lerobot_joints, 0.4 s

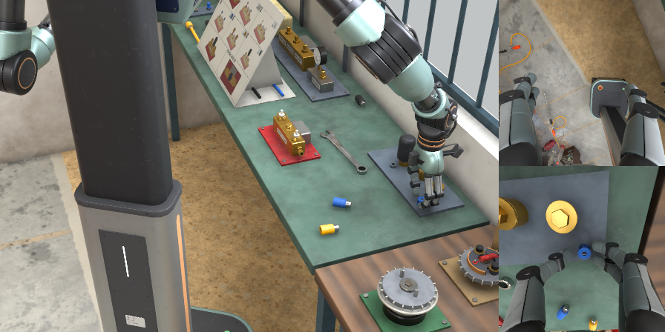R joints -31 51 67 66 -46 124, 179 -602 29, 0 0 -100, -86 -52 0, 30, tips 0 -24 146, 12 23 146, -12 23 146. L joints -25 5 129 0 -89 92, 332 268 195, 25 8 -97, -1 -100 -8, 126, tips 0 75 145, 12 -74 147, -12 -74 147. Torso joints 931. Base. Camera -1138 -524 1043, 78 20 -59, 24 -97 -1
{"right_j1.pos": -31.5, "right_j2.pos": 50.6, "right_j3.pos": 67.3, "right_j4.pos": 65.8, "right_j5.pos": -46.4, "right_j6.pos": 124.4, "right_grip.pos": 24, "right_thumb_x.pos": 0.0, "right_thumb_y.pos": -24.3, "right_thumb_z.pos": 145.7, "right_index_x.pos": 11.5, "right_index_y.pos": 22.9, "right_index_z.pos": 146.5, "right_middle_x.pos": -11.5, "right_middle_y.pos": 23.3, "right_middle_z.pos": 146.5, "left_j1.pos": -25.5, "left_j2.pos": 5.5, "left_j3.pos": 128.7, "left_j4.pos": -0.2, "left_j5.pos": -89.1, "left_j6.pos": 91.7, "left_grip.pos": 100, "left_thumb_x.pos": 0.0, "left_thumb_y.pos": 75.1, "left_thumb_z.pos": 145.4, "left_index_x.pos": 11.5, "left_index_y.pos": -74.1, "left_index_z.pos": 146.5, "left_middle_x.pos": -11.5, "left_middle_y.pos": -74.1, "left_middle_z.pos": 146.5, "t1.pos": 930.9, "forward.pos": 0.0, "left.pos": 0.0, "turn_left.pos": 0.0}

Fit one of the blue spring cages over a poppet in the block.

{"right_j1.pos": -31.5, "right_j2.pos": 50.6, "right_j3.pos": 67.3, "right_j4.pos": 65.6, "right_j5.pos": -46.3, "right_j6.pos": 124.5, "right_grip.pos": 15, "right_thumb_x.pos": 0.0, "right_thumb_y.pos": -18.8, "right_thumb_z.pos": 145.8, "right_index_x.pos": 11.5, "right_index_y.pos": 18.4, "right_index_z.pos": 146.5, "right_middle_x.pos": -11.5, "right_middle_y.pos": 18.8, "right_middle_z.pos": 146.5, "left_j1.pos": -25.5, "left_j2.pos": 5.4, "left_j3.pos": 128.7, "left_j4.pos": -0.2, "left_j5.pos": -89.1, "left_j6.pos": 91.6, "left_grip.pos": 100, "left_thumb_x.pos": 0.0, "left_thumb_y.pos": 75.2, "left_thumb_z.pos": 145.4, "left_index_x.pos": 11.5, "left_index_y.pos": -74.1, "left_index_z.pos": 146.5, "left_middle_x.pos": -11.5, "left_middle_y.pos": -74.1, "left_middle_z.pos": 146.5, "t1.pos": 930.8, "forward.pos": 0.1, "left.pos": 0.1, "turn_left.pos": 0.0}
